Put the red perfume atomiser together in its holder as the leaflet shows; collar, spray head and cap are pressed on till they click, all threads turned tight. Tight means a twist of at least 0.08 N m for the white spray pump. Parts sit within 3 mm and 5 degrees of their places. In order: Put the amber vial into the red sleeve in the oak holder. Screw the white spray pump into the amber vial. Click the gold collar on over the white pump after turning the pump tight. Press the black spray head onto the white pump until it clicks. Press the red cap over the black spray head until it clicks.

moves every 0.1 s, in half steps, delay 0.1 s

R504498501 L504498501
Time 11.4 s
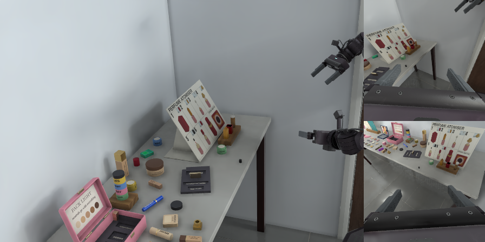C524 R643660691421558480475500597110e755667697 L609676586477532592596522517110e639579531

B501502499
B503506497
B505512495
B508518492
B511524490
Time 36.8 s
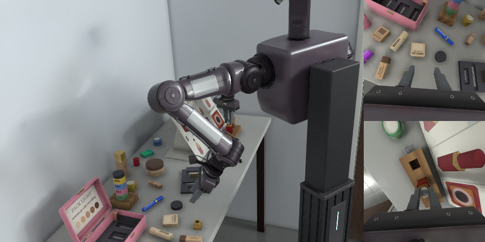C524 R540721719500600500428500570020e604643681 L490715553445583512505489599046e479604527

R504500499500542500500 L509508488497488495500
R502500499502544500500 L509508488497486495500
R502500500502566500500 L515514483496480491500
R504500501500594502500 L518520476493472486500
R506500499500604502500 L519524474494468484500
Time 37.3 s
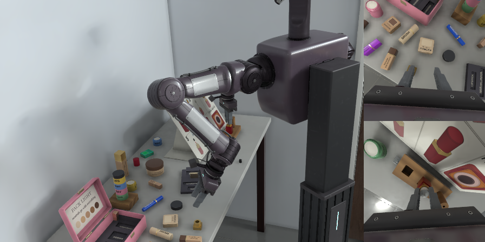C524 R540721719501600500464500593020e605657670 L492717550449586503491491599046e479602527

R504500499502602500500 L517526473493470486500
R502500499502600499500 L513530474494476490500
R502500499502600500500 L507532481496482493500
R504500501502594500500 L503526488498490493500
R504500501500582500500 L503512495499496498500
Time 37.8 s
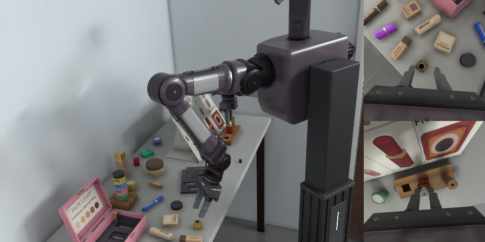C524 R540721719500600500563500578020e606667657 L494726544461591487466499594046e480598527

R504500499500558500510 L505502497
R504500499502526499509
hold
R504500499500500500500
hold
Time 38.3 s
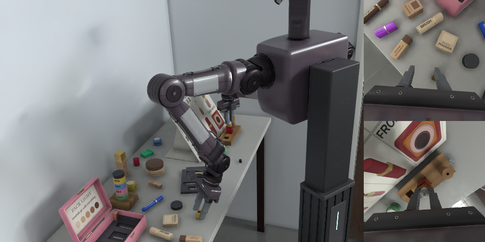C524 R540721719500600500585500552020e604666656 L494727543461591486465500594046e480599527

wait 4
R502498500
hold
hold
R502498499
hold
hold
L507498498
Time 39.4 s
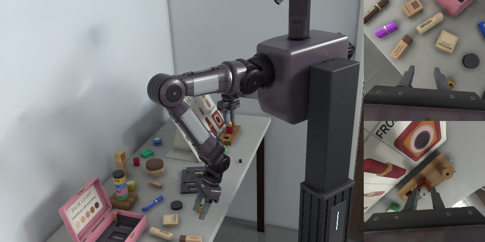C524 R540721719500600500585500552029e604666656 L494727543461591486465500594046e480599527

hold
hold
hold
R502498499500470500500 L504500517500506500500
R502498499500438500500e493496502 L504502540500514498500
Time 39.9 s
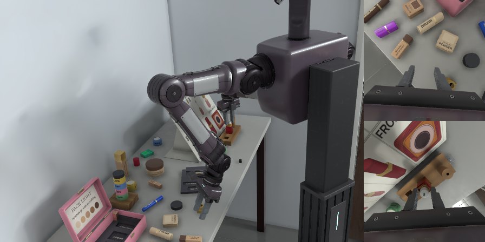C524 R540721719500600500585500552029e604666656 L495727543461591486465500594046e480599527

R504500501500414500500 L507504564500522498500
R502498500500400500500 L507508580500526500500
R504498499500394500500 L507508578500524500500
R502498499500392500500 L505508563500522500500
R502498499500392500500 L505514536500514500500
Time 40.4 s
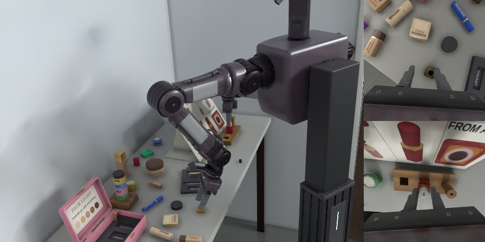C524 R540721719500600500521500598029e605667656 L496729561460592493484500599046e479606528

R502498499500392502500 L504520516500506500490
R502500499498392501500 L501526502
R502498499500392500500 L502528499502500500460
R502498500500392500500 L505518497502500500460
R504500499500392500500 L505506497500500500462
